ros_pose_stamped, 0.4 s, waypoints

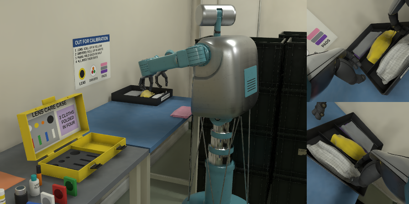R 584 -252 918, -30 -6 -95, 93 20 -31, 33, tips 15 23 124, 21 71 126, 4 71 125. L 568 -40 932, 0 -9 -100, -100 -1 0, 30, tips 15 -25 124, 21 -69 125, 4 -70 125. Base. Camera -810 1813 1462, 56 -79 -26, -81 -58 1
right_pose: {position: {x: 0.5837, y: -0.2518, z: 0.9183}, orientation: {x: -0.621, y: -0.768, z: 0.120, w: 0.100}}
right_gripper: {position: 0.0327}
right_thumb: {thumb_x: 0.0152, thumb_y: 0.0229, thumb_z: 0.1244}
right_index: {index_x: 0.0213, index_y: 0.0705, index_z: 0.1256}
right_middle: {middle_x: 0.0039, middle_y: 0.0707, middle_z: 0.1252}
left_pose: {position: {x: 0.5685, y: -0.0396, z: 0.9323}, orientation: {x: 0.708, y: -0.704, z: 0.029, w: 0.032}}
left_gripper: {position: 0.0298}
left_thumb: {thumb_x: 0.0147, thumb_y: -0.0246, thumb_z: 0.1244}
left_index: {index_x: 0.0210, index_y: -0.0690, index_z: 0.1252}
left_middle: {middle_x: 0.0044, middle_y: -0.0697, middle_z: 0.1252}
base: {forward: 0.0000, left: 0.0000, turn_left: 0.000}

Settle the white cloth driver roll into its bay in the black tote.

right_pose: {position: {x: 0.5847, y: -0.2634, z: 0.9103}, orientation: {x: -0.618, y: -0.764, z: 0.145, w: 0.119}}
right_gripper: {position: 0.0236}
right_thumb: {thumb_x: 0.0153, thumb_y: 0.0310, thumb_z: 0.1233}
right_index: {index_x: 0.0213, index_y: 0.0645, index_z: 0.1244}
right_middle: {middle_x: 0.0040, middle_y: 0.0678, middle_z: 0.1242}
left_pose: {position: {x: 0.5677, y: -0.0402, z: 0.9323}, orientation: {x: 0.710, y: -0.703, z: 0.029, w: 0.028}}
left_gripper: {position: 0.0306}
left_thumb: {thumb_x: 0.0154, thumb_y: -0.0244, thumb_z: 0.1244}
left_index: {index_x: 0.0210, index_y: -0.0695, index_z: 0.1253}
left_middle: {middle_x: 0.0044, middle_y: -0.0700, middle_z: 0.1252}
base: {forward: 0.0000, left: -0.0001, turn_left: 0.000}
